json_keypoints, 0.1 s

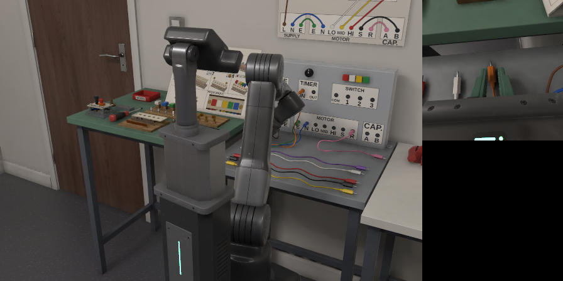R 536 303 27, -10 70 -71, 99 14 0, 18. Base. Camera -795 -580 671, 71 59 -38, 63 -78 -2
{"arm": {"points": [547.6, 219.4, 112.0, 516.7, 300.7, 27.1, 554.6, 306.0, 27.0]}, "base": [0.0, 0.0, 0.000]}

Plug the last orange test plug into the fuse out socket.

{"arm": {"points": [549.1, 222.2, 104.0, 516.7, 302.9, 19.1, 554.5, 308.8, 19.0]}, "base": [0.2, 0.0, 0.000]}
